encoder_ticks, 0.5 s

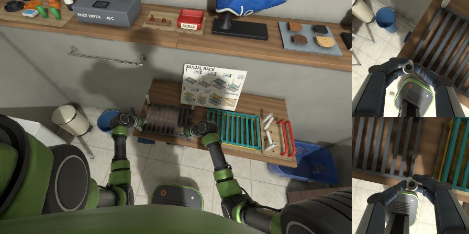R joints -21 -3 95 36 -72 82, 481 -20 126, 37 2 -93, 25 -97 8, 8, tips 0 -13 143, 12 12 145, -12 13 145. L joints 19 -8 100 37 -72 81, 487 309 125, 31 20 -93, 42 -91 -6, 8, tips 0 12 143, 12 -13 145, -12 -14 145. Torso joints 817. Base. Camera 91 8 985, 49 7 -87, 15 -99 0
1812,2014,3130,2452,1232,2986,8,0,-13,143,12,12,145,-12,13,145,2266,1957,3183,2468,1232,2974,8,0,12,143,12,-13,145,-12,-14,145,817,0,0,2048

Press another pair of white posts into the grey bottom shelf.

1813,2019,3098,2457,1246,2973,0,0,20,120,12,-16,130,-12,-16,130,2267,1961,3153,2472,1245,2961,0,0,-21,120,12,15,130,-12,15,130,814,0,0,2048
